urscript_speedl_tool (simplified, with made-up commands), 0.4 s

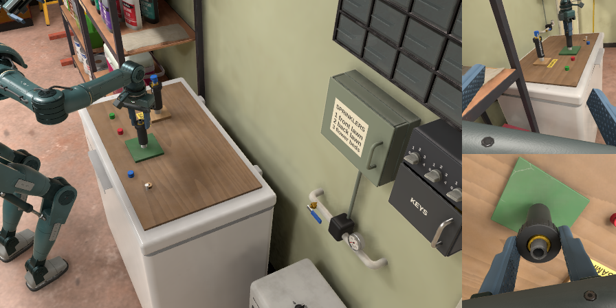R -309 1015 1308, 0 100 0, -94 0 34, 42. L -827 865 1878, 81 7 -59, -56 41 -72, 110. Base. Camera 1142, 0 66 75, 100 -1 0

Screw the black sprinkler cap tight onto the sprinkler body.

right: speedl(in_tool([0.001, -0.001, -0.002, 0.00, 0.00, -0.04]), a=5)
right: rq_move(122)
left: speedl(in_tool([0.000, 0.000, 0.000, 0.00, 0.00, 0.00]), a=5)
left: rq_move(0)
set_base([0.000, 0.000, 0.000])
